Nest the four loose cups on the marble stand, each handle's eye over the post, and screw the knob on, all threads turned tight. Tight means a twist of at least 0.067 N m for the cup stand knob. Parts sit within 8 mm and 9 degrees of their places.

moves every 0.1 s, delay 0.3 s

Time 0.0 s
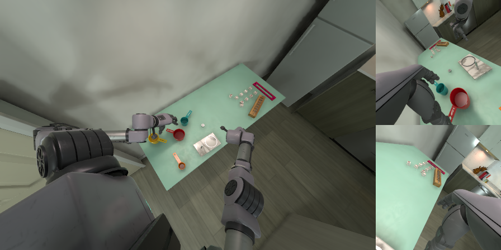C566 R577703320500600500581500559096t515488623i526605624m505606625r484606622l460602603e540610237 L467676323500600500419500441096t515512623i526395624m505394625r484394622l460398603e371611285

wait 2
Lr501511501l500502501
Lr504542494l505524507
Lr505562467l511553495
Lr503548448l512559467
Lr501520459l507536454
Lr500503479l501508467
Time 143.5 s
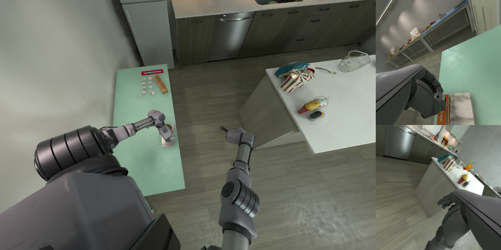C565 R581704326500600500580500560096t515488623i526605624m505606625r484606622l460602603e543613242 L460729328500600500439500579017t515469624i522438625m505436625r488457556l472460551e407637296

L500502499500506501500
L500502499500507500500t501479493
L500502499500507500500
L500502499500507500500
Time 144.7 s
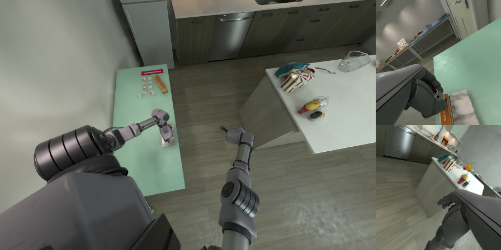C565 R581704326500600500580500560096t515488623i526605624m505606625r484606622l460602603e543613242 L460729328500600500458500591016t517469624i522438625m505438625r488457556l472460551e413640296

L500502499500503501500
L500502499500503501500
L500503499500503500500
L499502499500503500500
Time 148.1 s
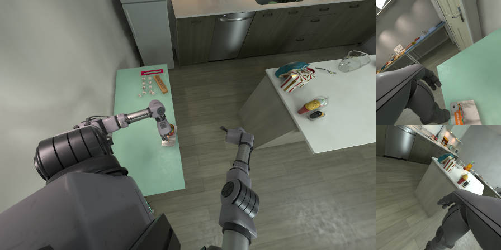C565 R581704326500600500580500560096t515488623i526605624m505606625r484606622l460602603e543613242 L460705328500600500466500594055t515488625i524418625m505418625r489460566l473462559e398627305

hold
L500501501
hold
hold
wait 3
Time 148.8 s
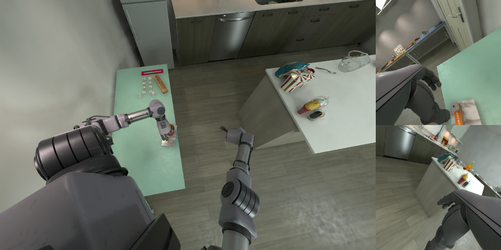C565 R581704326500600500580500560096t515488623i526605624m505606625r484606622l460602603e543613242 L460705328500600500466500594055t515488625i524418625m505418625r489460566l473462559e398627305

hold
hold
hold
hold
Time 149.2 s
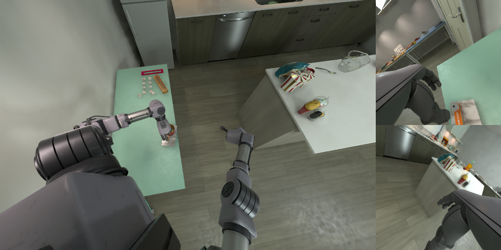C565 R581704326500600500580500560096t515488623i526605624m505606625r484606622l460602603e543613242 L460705328500600500466500594055t515488625i524418625m505418625r489460566l473462559e398627305

hold
hold
hold
hold
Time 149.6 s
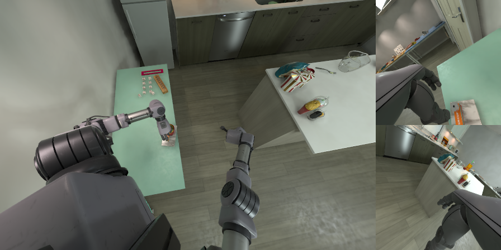C565 R581704326500600500580500560096t515488623i526605624m505606625r484606622l460602603e543613242 L460705328500600500466500594055t515488625i524418625m505418625r489460566l473462559e398627305

done
